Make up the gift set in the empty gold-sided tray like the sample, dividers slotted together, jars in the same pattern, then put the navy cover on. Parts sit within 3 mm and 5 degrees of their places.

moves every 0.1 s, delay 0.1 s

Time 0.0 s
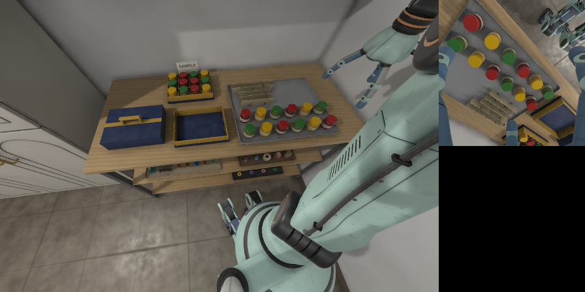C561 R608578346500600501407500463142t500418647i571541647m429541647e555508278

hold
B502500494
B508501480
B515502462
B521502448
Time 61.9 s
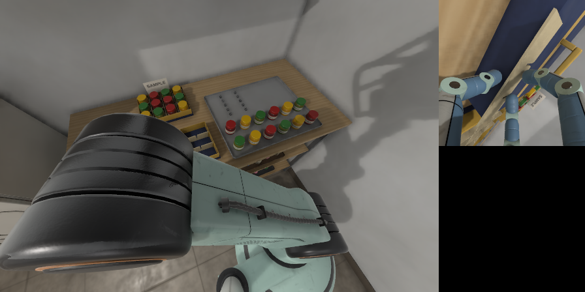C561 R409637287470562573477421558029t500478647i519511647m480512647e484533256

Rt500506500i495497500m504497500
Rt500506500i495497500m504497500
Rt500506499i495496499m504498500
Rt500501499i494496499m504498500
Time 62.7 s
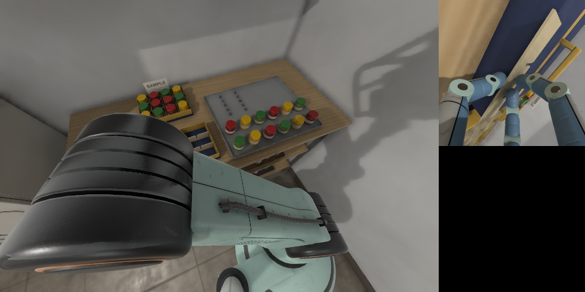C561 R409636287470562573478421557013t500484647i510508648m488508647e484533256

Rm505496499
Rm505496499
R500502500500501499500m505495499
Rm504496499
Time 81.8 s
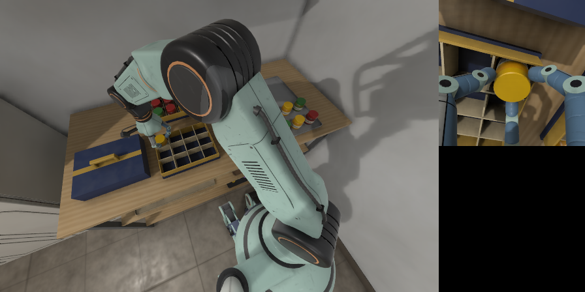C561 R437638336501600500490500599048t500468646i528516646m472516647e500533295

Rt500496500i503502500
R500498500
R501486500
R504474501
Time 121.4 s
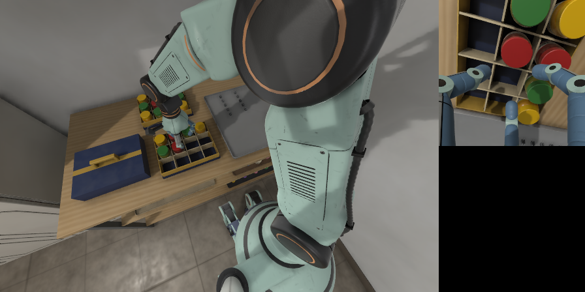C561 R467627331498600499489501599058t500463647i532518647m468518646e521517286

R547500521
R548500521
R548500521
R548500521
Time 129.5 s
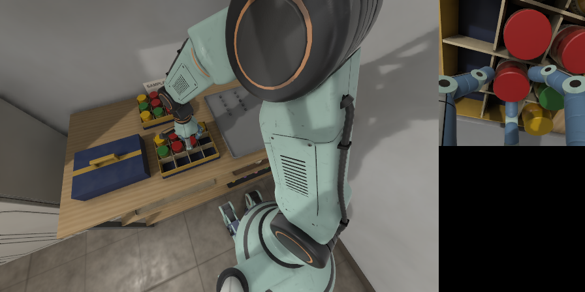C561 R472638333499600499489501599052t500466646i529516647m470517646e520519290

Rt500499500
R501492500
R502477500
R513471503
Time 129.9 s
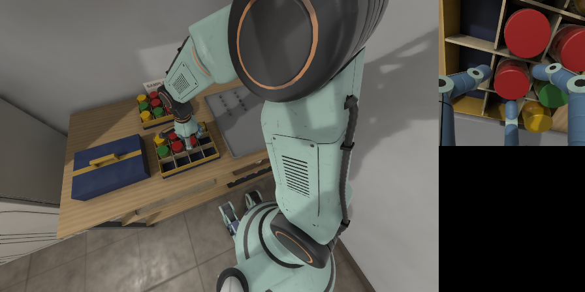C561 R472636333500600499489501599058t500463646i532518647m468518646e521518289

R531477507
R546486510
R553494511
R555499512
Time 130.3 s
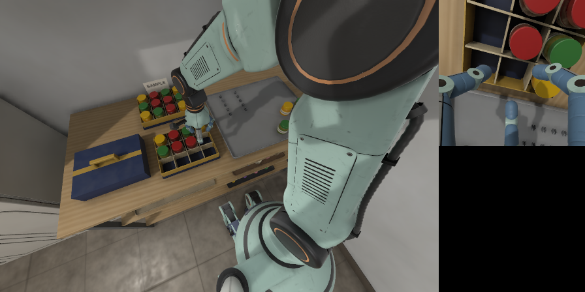C561 R483627335499600499489501599058t500463646i532518647m468518646e530513284

R555500512
R555500512
R554500512
R555500512
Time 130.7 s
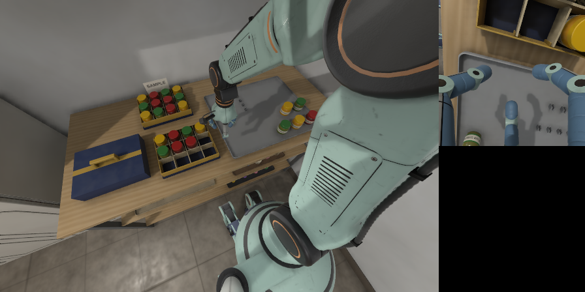C561 R510627341499600499489501599058t500463646i532518647m468518646e538510280

R554500512
R556500512
R555501512
R555501512
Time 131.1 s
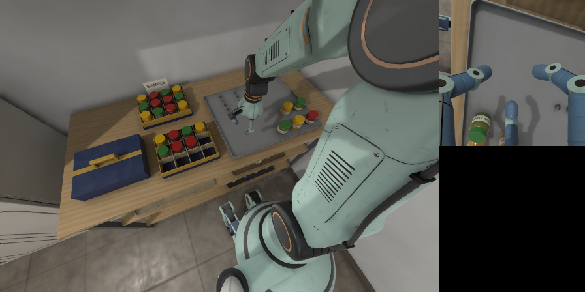C561 R534627346499600499489501599058t500463646i532518647m468518646e543509280

R555501512501500499500
R555500512
R555500513
R554501513
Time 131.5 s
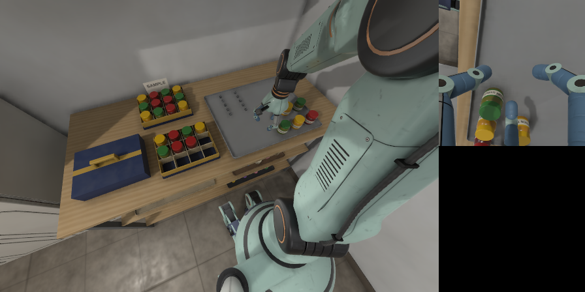C561 R558627350499600500489500599058t500463646i532518647m468518646e547510283

R552501512
R543505509
R532511507
R519511505
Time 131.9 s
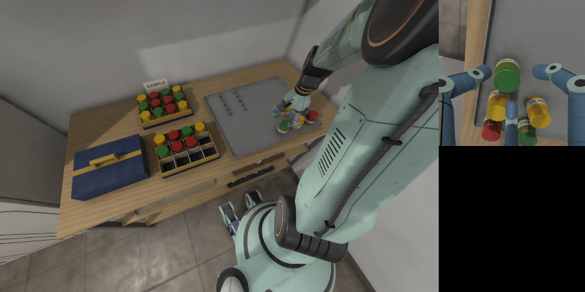C561 R578628354499600500489500599058t500463646i532518647m468518646e553513290

R508506502
hold
hold
hold
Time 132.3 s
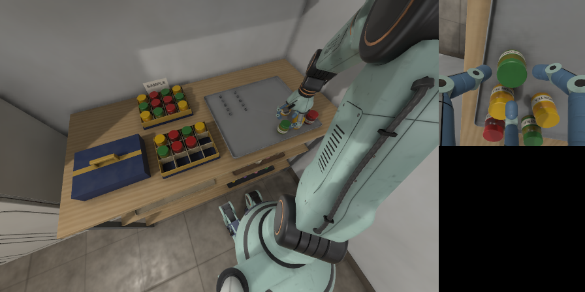C561 R582630355500600500489500599058t500463646i532518647m468518646e555514293

R500511500t500505500i495498500m504498500
R500521500
R500520500t500505500i495498500m504498500
R500512500t500505500i496497500m504498500
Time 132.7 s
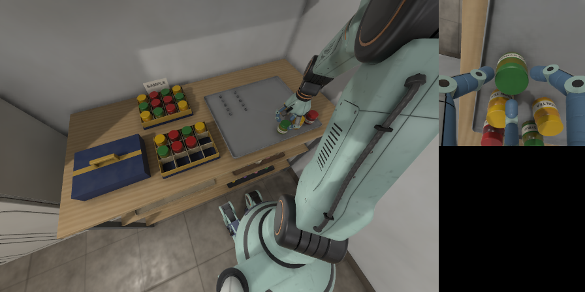C561 R582636355500600500489500599050t500468646i529517647m471516646e556515295

R500505500t500505500i496497500m504498500
Rt500505500i496497500m504498500
Rt500499500i499500500m504498500
Rt500503499i496497498m504498499
Rt500509497i488493495m511494496
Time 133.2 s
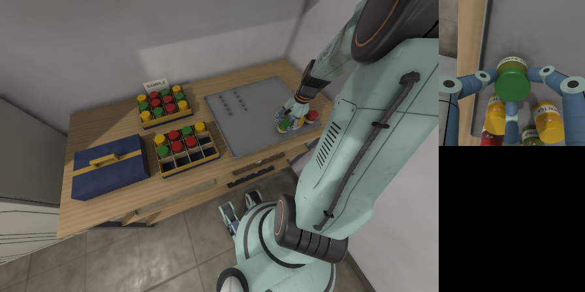C561 R582638355500600500489500599043t500471647i526515647m474515647e556517297

Rt500515494i481489491m517490492
Rt500516494i480489491m519489491
R500498500
R500486500
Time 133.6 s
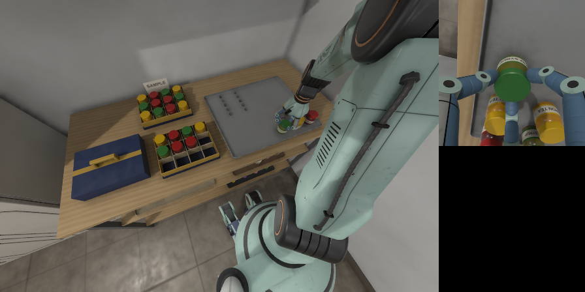C561 R582638355500600500489500599040t500473646i524514646m475514646e556517297

R499471500
R495460499
R489456498
R473466495
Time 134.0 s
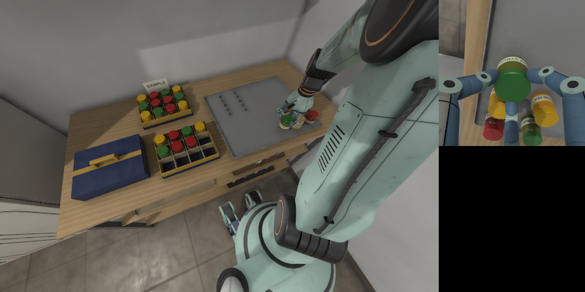C561 R581628355500600500489500599040t500473646i524514646m475514646e554513291

R458481492
R450492491
R448497491
R448500490
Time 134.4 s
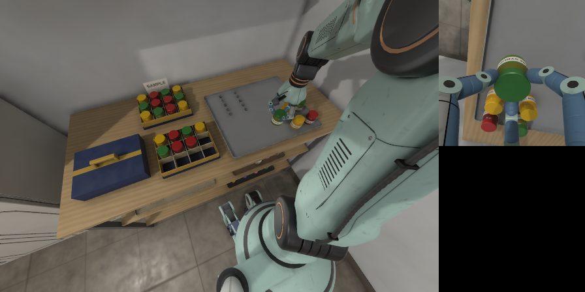C561 R565617352500600500489500599040t500473646i524514646m475514646e548509281

R449501490
R448500491
R447500491
R447500490
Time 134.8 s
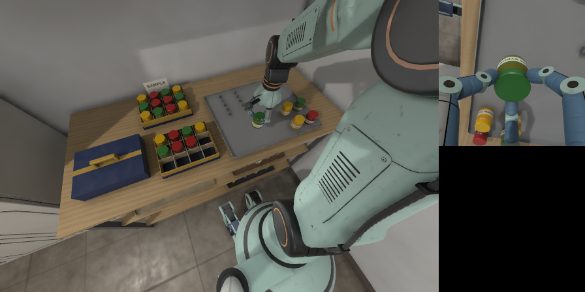C561 R542617348500600500489500599040t500473646i524514646m475514646e545508276

R447500490
R448500491
R447500491
R447500491
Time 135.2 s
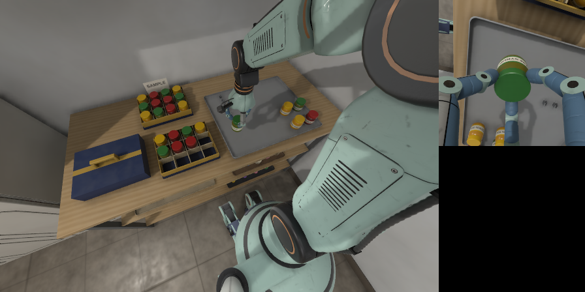C561 R520617344500600500489500599040t500473646i524514646m475514646e542508275

R448501491
R451501491
R456502492
R465507494i482488492
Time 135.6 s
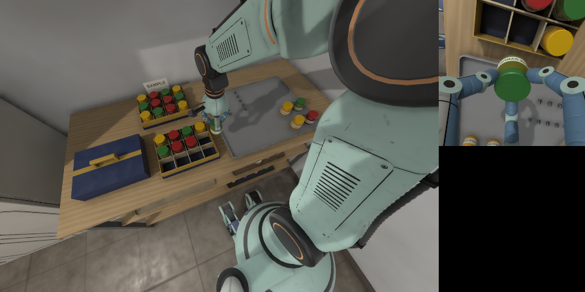C561 R497618340500600500489500599040t500473646i524514646m475514646e537510279

R475511495
R487507497
R496502499
hold
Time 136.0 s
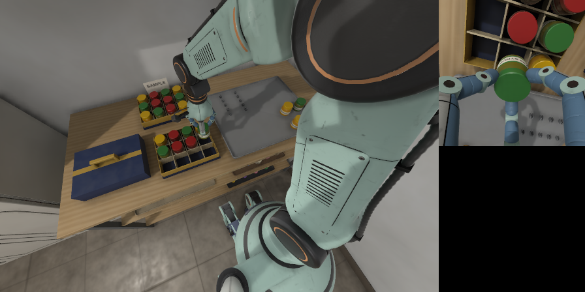C561 R486621338500600500489500599040t500473646i524514646m475514646e533512282

hold
R500514500499500500500
R501528500
R501534500
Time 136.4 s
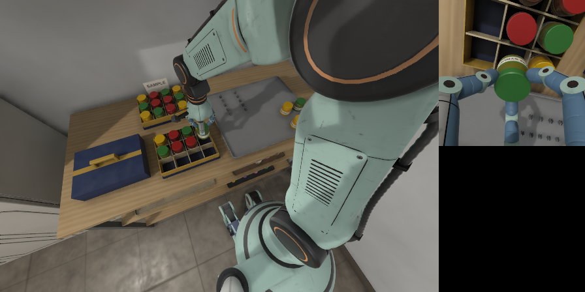C561 R486623339499600499489501599040t500473646i525514646m475514646e532512283

R500532500
R500524499
R500515499m519490491
R501506500
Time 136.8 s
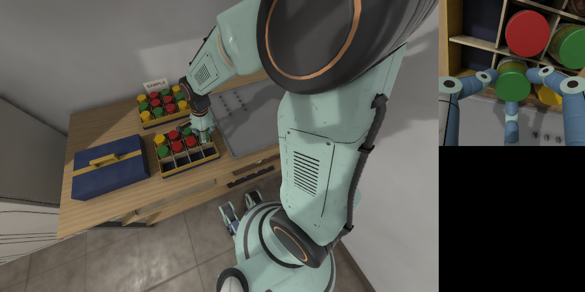C561 R486636338500600499489501599040t500473646i525514646m475514646e527516289

hold
R500500500
hold
Rt500511496i486492494m514492494
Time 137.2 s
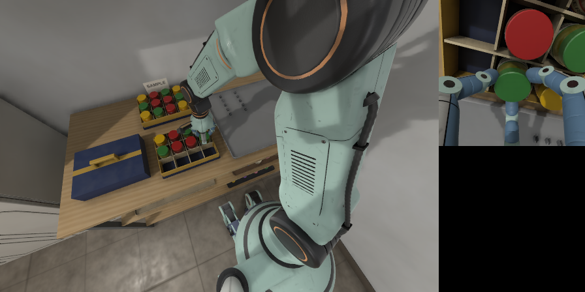C561 R486638338500600499489501599040t500473646i525514646m476514646e527517290

Rt500504499i495497499m505497499
Rt500499500i501500500m499501500
Rt500497500i503501500m497502500
Rt500495500i504502500m496502500
Rt500491500i506504500m493504500
Rt500493500m495503500
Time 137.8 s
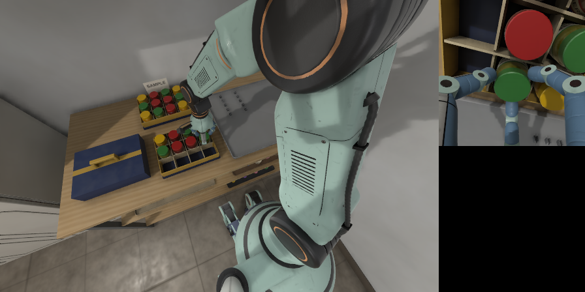C561 R486638338500600499489501599048t500469646i528516646m472516646e527517290

Ri503502500
R500498500
R501486500
R504474502
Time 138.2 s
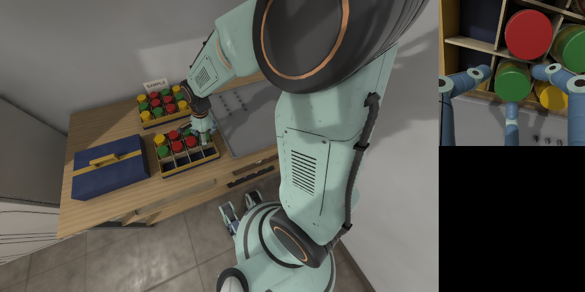C561 R486638338500600499489501599058t500463646i532518647m468519646e527516290

R518473508
R532480515
R542489520
R546497521
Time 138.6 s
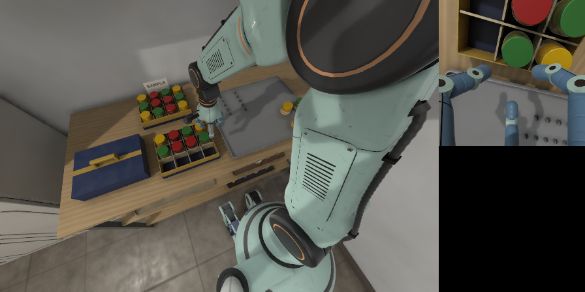C561 R496627343499600499489501599058t500463646i532518647m468519646e533513285

R549500522
R547501521
R548501521
R548500522
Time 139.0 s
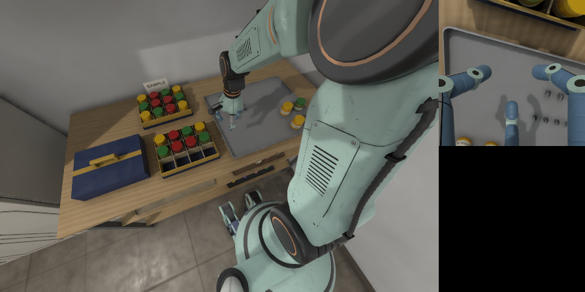C561 R517627352499600499489501599058t500463646i532518647m468519646e538512286

R548500522
R547500521
R548501521
R548501522
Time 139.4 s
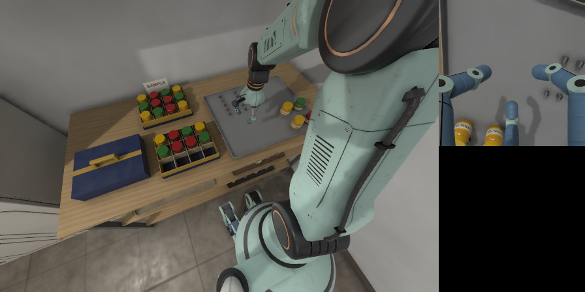C561 R538627361499600499489501599058t500463646i532518647m468519646e543514291

R548500522
R547500521
R548500522501500499500
R547501522
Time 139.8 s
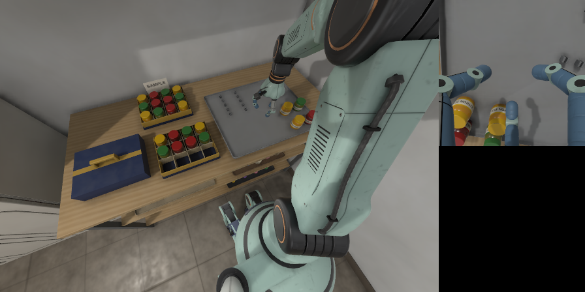C561 R559627370499600499489501599058t500463646i532518647m468519646e548517298

R548501521
R548500522
R545501521
R541502519
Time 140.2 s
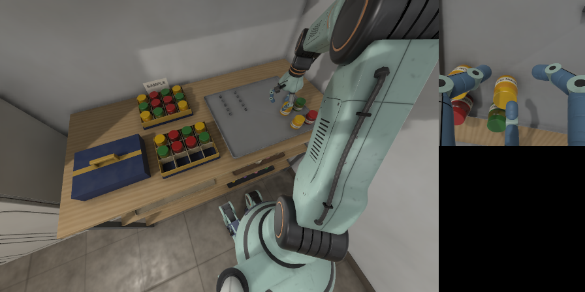C561 R580627379500600499489501599058t500463646i532518647m468519646e556522306

R531507513
R521512509
R510509505
R503503502
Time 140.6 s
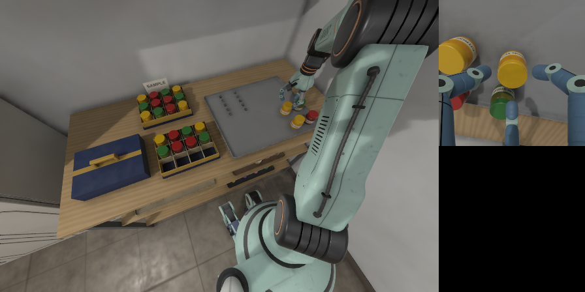C561 R591630384500600499489501599058t500463646i532518647m468519646e563528312

hold
hold
R499511500t500504500i496498500m504498500
R498520500501500500500
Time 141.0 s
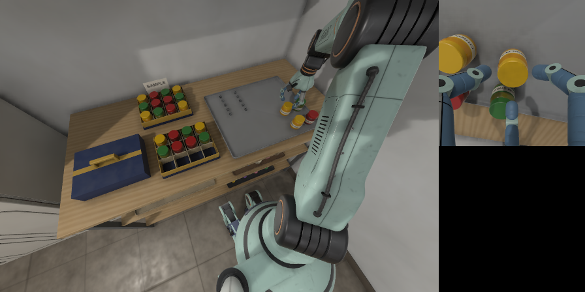C561 R592631385500600500489500599058t500463646i532518647m468519646e563529313

R499519500t500504500i496498500
R500512499t500504500i496498500m504498500
R500506500t500504500i496498500m504498500
Rt500504500i496498500m503498500
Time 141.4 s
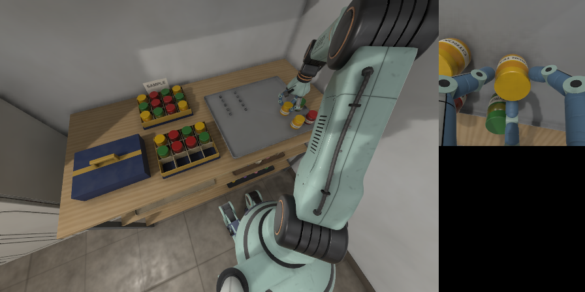C561 R592638384500600500489500599049t500468646i528516647m472517646e564531315

Rt500504500i496498500m503498500
Rt500499500i499500500m501499500
Rt500505499i493496498m507496498
Rt500511496i486491494m514492494
Rt500516494i481488490m519489491
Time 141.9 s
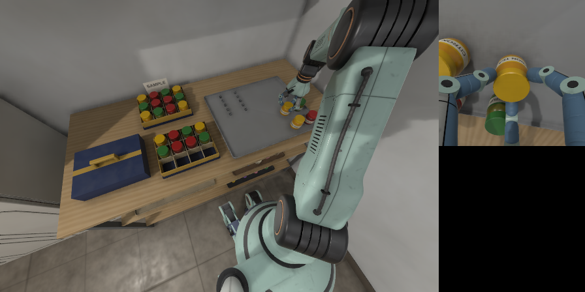C561 R592638385500600501489500599042t500471646i525514647m475514646e564531315

R500497500i481489491
R500484500m518490492
R499470499
R494459496
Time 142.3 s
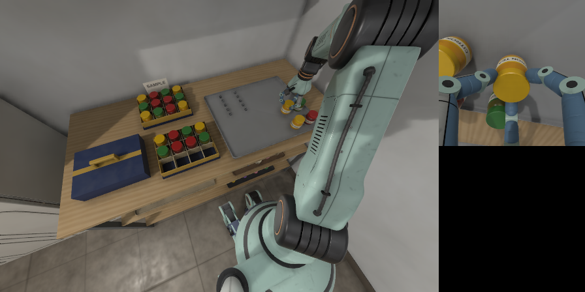C561 R592633384500600501489499599040t500472646i524514646m475514646e564530314

R488455493
R473466485
R459483478
R453494475
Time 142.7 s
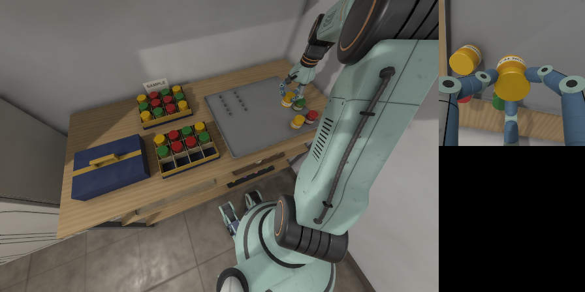C561 R583618380500600501489499599039t500473646i525512646m475513646e559522305

R451498473t500513495i480492492m519492492
R452499472
R452499473
R452500474
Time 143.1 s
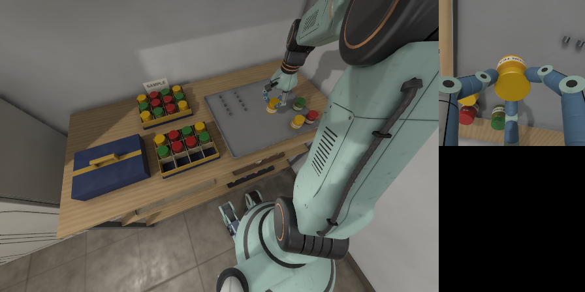C561 R562617368501600501489499599039t500473646i525512646m475514646e550515294

R451500473i479493491m519491492
R451499473
R452499473
R453500474
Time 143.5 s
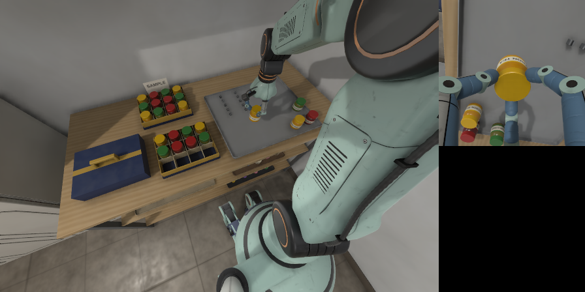C561 R541617357501600501489499599039t500473646i525513646m475514646e545510284

R452500473
R451499473m520492491
R450499473
R452500474
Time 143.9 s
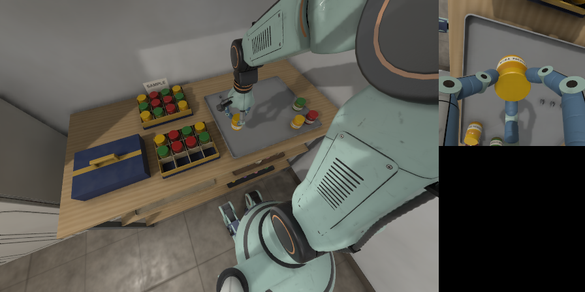C561 R522617347501600501489499599039t500474646i524513646m475514646e542508276

R452500475
R452500474
R451500474
R452500474t500511496i479493491m521492491
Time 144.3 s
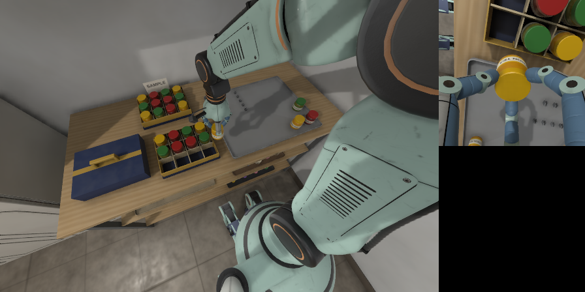C561 R498617334500600501489499599039t500474646i524513646m475514646e540508274

R451500474
R451499474
R452500474
R451500474
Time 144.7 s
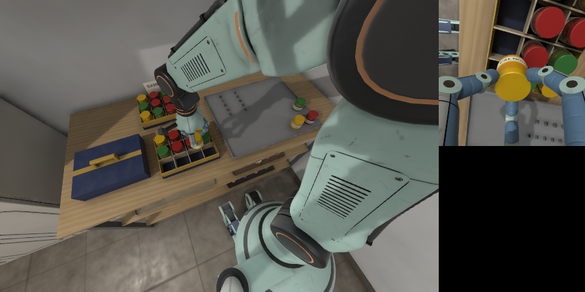C561 R480617324500600501489500599039t500474646i524513646m475514646e535509275

R452500475i479494491m521493492
R453501475
R457502477
R467506482
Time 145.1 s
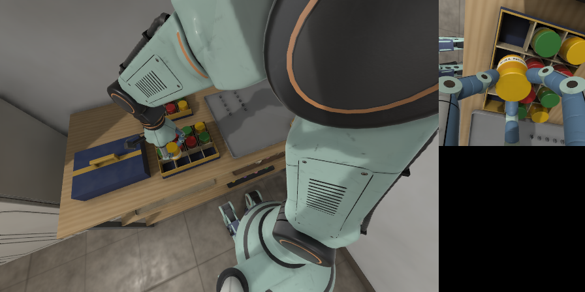C561 R457618312500600500489500599039t500474645i524514646m475515646e525512277

R477510488
R488508494
hold
hold
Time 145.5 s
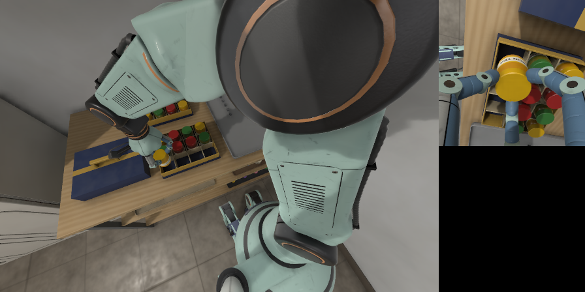C561 R448621307500600500489500599039t500474645i524514646m475515646e518515278

hold
hold
R501513498501500501500
R501527496502500501500
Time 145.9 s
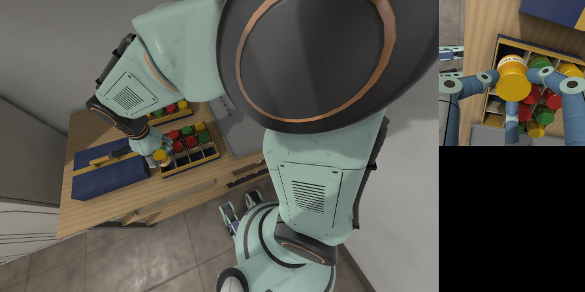C561 R448621307499600500489500599039t500474645i524514646m475515646e518515278

R500533497t500509497i478494491m522492491
R500531499
R501524500
R500515500
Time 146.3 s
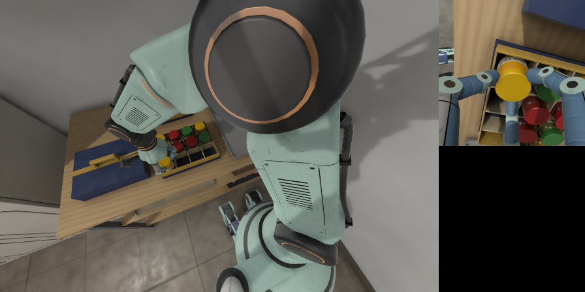C561 R448633306499600502489498599039t500474646i524514646m475515646e513518280

R500507499
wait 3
Rt500504498i489497496m512496496
Rt500499500i499500500m501500500
Rt500498500i502501500m498501500
Rt500496500i503502500m497502500
